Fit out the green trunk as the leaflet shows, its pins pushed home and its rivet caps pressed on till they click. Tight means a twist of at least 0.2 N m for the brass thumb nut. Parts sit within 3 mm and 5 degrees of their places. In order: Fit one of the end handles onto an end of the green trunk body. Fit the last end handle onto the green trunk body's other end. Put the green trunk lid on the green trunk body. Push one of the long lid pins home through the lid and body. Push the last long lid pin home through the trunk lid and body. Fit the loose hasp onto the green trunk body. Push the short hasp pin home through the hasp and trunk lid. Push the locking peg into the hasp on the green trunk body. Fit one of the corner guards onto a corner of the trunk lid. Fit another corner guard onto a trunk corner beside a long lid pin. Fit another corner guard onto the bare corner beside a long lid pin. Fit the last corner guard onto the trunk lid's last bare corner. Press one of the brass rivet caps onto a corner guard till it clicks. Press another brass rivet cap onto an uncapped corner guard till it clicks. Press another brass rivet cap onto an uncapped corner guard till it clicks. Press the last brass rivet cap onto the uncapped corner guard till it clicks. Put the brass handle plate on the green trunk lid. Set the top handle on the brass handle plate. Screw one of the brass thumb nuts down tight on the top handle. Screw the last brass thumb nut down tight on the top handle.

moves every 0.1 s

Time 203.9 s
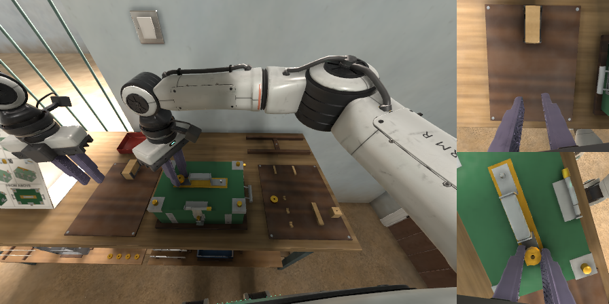C545 R463601318500600500450500413024e537528306 L402597315500600499599500514028e367538249 E494546

R500504500
hold
hold
R500502500500524501500e501496500
R500502500500547501500
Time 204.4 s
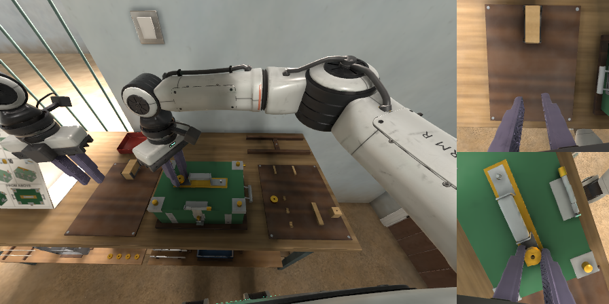C545 R463602318499600500439500421024e538528306 L402597315500600499599500514028e367538249 E494546

R500502500499556500500e499496499
R500502500499557500500
R500502500500558500500e498493498
R500502500500557500500
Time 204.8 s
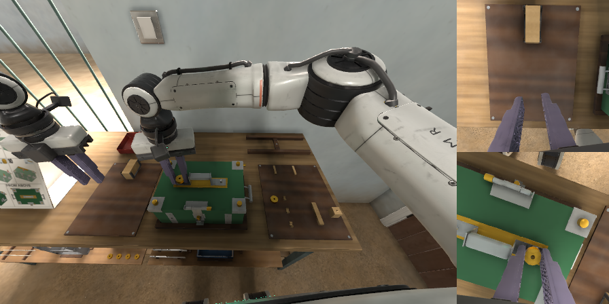C545 R463601318499600500400499493023e537525306 L402597315500600499599500514028e367538249 E494546

R500502500500557500500
R500502500500557500500e498493498
R500502500500558500500
R500502501500558500500e497492497
